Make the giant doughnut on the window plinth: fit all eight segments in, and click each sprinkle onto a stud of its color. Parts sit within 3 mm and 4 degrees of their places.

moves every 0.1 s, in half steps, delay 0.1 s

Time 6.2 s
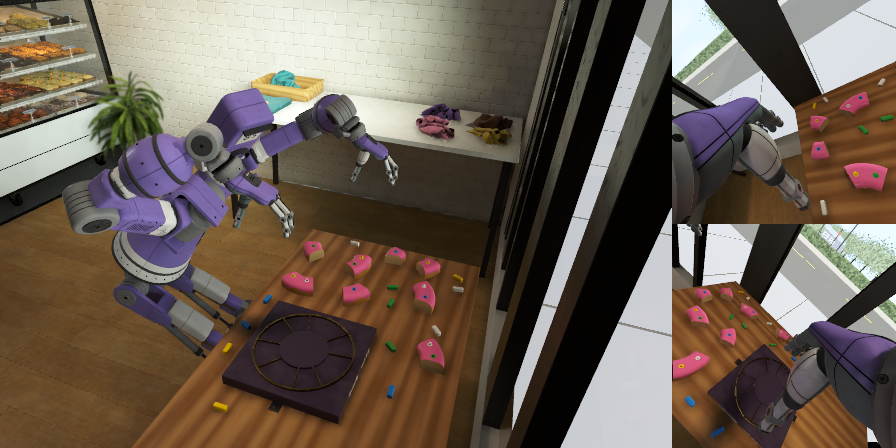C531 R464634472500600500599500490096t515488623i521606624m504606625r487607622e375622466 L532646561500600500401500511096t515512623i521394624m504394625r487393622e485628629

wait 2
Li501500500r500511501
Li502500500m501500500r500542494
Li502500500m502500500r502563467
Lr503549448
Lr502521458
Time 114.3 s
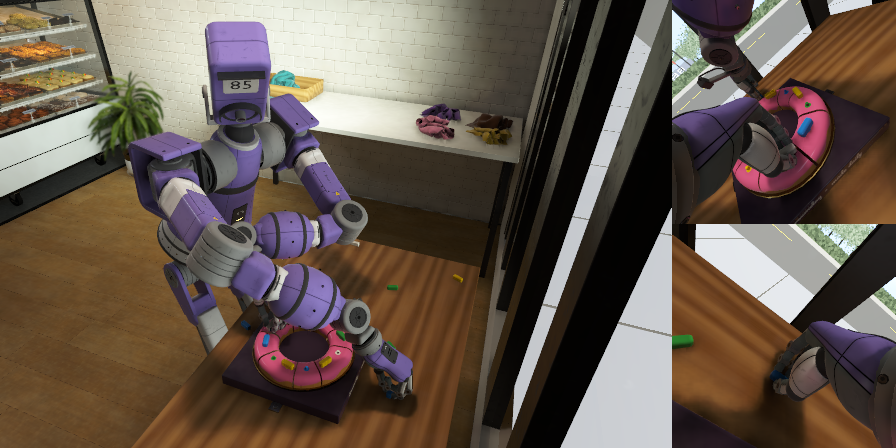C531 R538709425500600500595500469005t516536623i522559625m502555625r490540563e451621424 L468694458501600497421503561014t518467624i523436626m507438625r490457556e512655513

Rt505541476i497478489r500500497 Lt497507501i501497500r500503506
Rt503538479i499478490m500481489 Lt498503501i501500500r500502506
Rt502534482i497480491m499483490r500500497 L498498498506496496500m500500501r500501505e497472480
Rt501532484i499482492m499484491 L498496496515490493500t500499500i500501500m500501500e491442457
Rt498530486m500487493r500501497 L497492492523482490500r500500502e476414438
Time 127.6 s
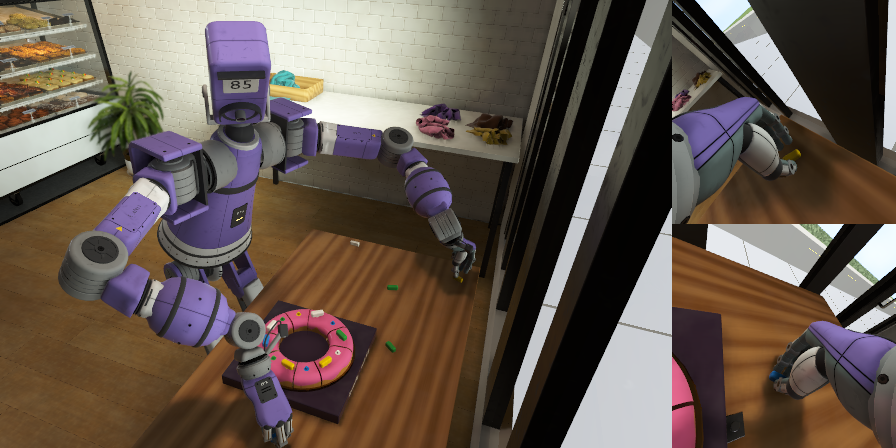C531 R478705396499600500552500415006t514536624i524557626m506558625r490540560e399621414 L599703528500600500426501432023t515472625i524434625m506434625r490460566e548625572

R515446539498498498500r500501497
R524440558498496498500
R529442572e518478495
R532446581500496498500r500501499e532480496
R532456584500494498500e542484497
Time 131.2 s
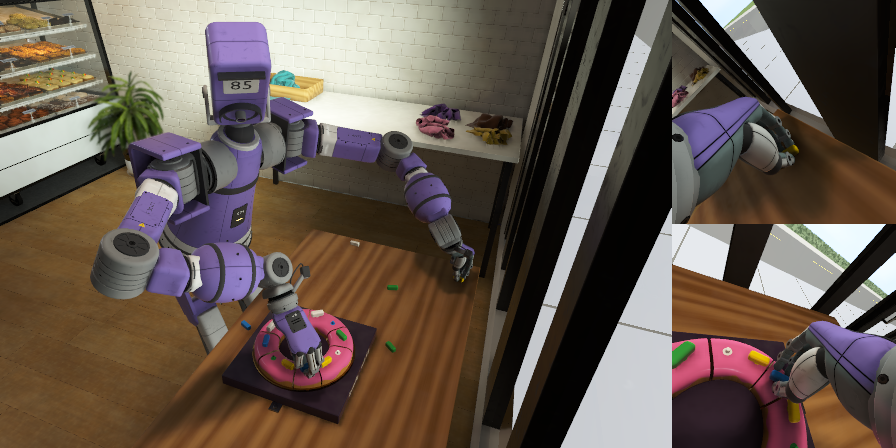C531 R491694427503600498557497418021t516528624i525564625m506565624r490542558e413619413 L600709530500600500427499431006t515463624i525442625m506442625r490460561e547628572

Rt500499500i499502500m501501501r500498506 Lt506460476i495521490m499521488r500500497
R500496500i499500500r500499505 L496494500t505463480i495519492m499519490r500499497
R500492500500498500500m500499500 L488486495500504500500t504467483i498519492m499517491
R504484502500496500500r500500502 L469476484500514500500t501469484i501518493m498515492r500499498
R508478507500492500500 L446472472500524500500t500470485i498517493r500499499
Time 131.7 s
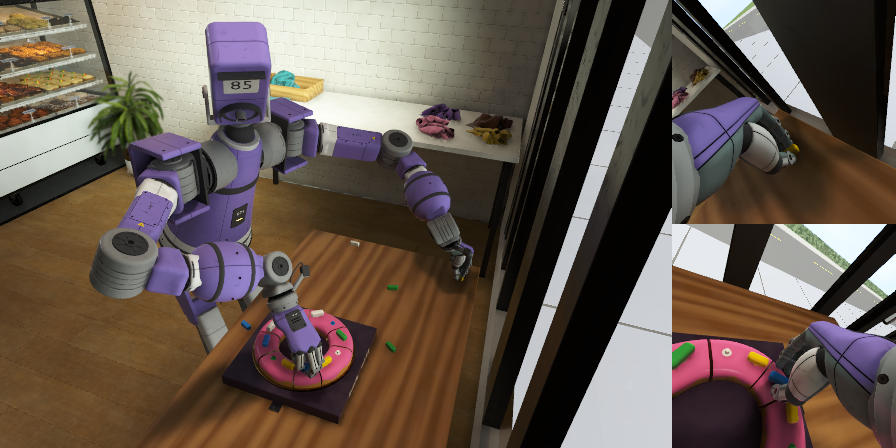C531 R491693427503600498558497419023t516527624i524566625m507566625r490540565e413618413 L597706528500600499424499434006t517463624i523440626m503443625r490459557e548626574

R517472511500484500500r500500501 L421470460500536498500t500471486m502513493r500499499e500476522
R529470518500476500500 L403472451500544498500t499472487i498516494r500499499e501476514
R542474525500466502500e520476501 L394474446500548500500m498513493e501482508
R550482532500456502500e526478502 L390478444500548500500i498515494e500490500
R556488536500450500500e530484504 L388478442500550500500t500473487e501492488
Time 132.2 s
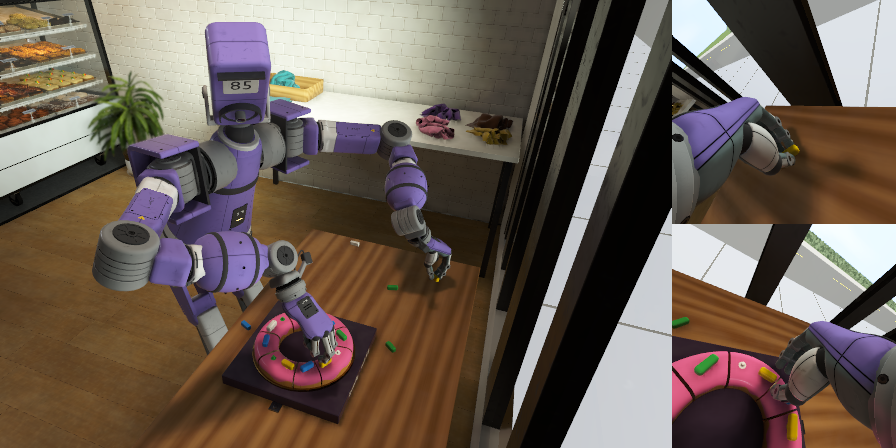C531 R500686432503600499577497436023t516527624i524566625m506566625r490540566e416613413 L572699516501600500405501468006t515463624i524441625m506442625r490457556e548621577

R558496536502450500500e532488504 L390480442500550500500t501473488e504492478
R558500536502450500500 L390480444500550502500i498514495e502494468
R560502536500448500500 L388480444500552502500e503494462
R560504536500448500500 L386480442500552500500e503494452
R558508536500448500500 L386482442500552500500e500496440
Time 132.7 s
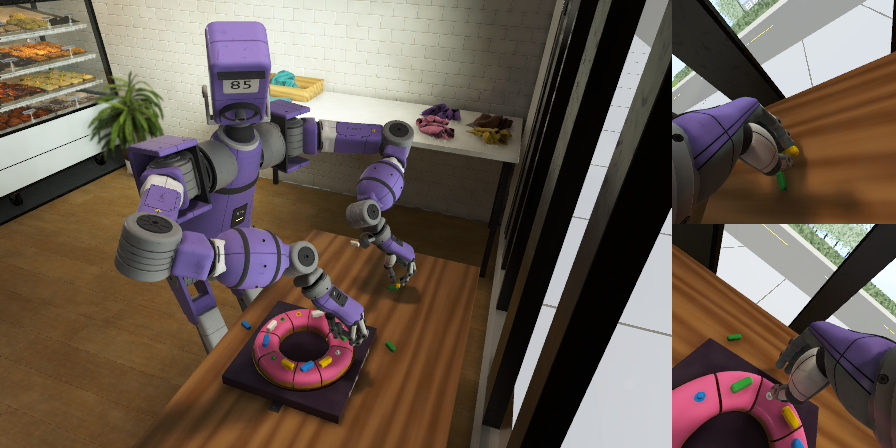C531 R515686442501600501597499476023t516527624i524566625m506566625r490540566e427610415 L543694501502600499401502513006t513464624i525442625m506441625r490457556e548620569

R558508536500448500500 L388478442500550500500t503473488i497511495e499494434
R558510536500450502500 L390478444498550500500e495494431
R556514536500450502500 L388480444498550502500e491496427
R556516534498452500500 L388480444500550502500e486496421
R552524532498454498500 L390482444500550500500e480494416
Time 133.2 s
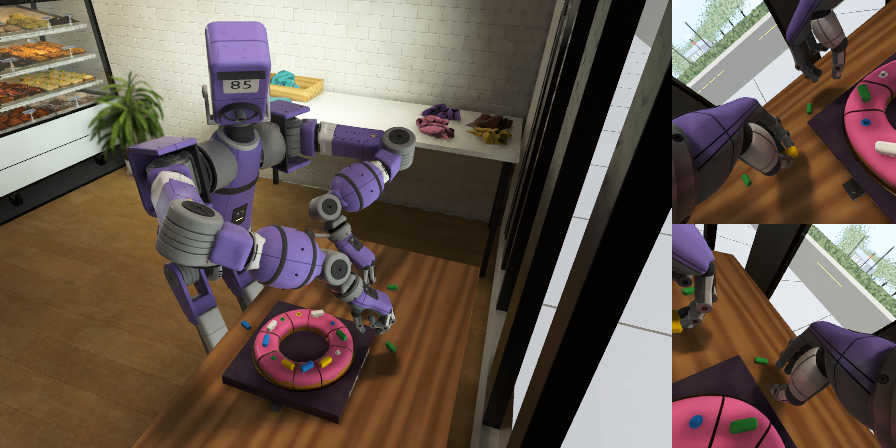C531 R530689452500600500598500522023t516527624i524566625m506566625r490540566e444606421 L514688486501600498417502555007t513463624i524442625m506441625r490457556e546618549

R550528530498456498500 L390484444498550500500e474492416
R542532525500464500500 L396490446498548502500t505473489e471496424
R534538523500470500500 L401496449500544502500e469500428
R523538516500478500500 L421504460500536500500e472506442
R513534509498484500500 L438512470498528500500e477510456
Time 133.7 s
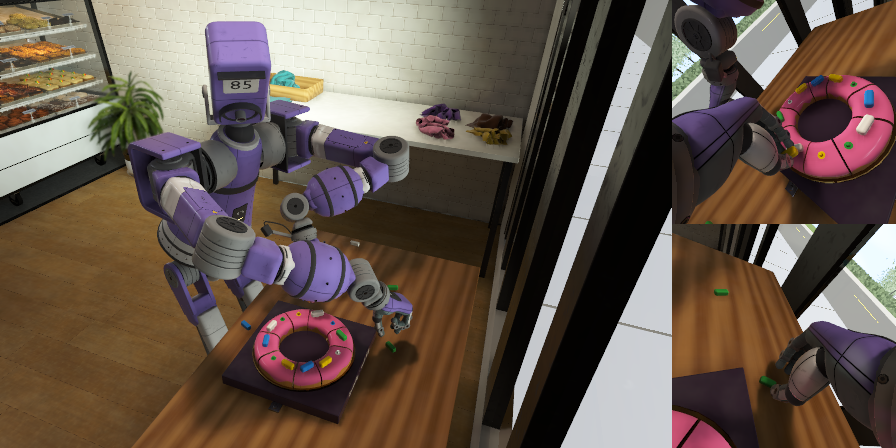C531 R540697458499600501587500550023t516527624i524566625m506566625r490540566e454620426 L488686473501600497445503584007t513464624i524442625m506441625r490457556e539618529

R508530505 L465516483498516502500
R504524502500496498500 L486516493t506473488
R502516502 L498516498
R500510500 L500516500500500500500
R500504500 L500510500
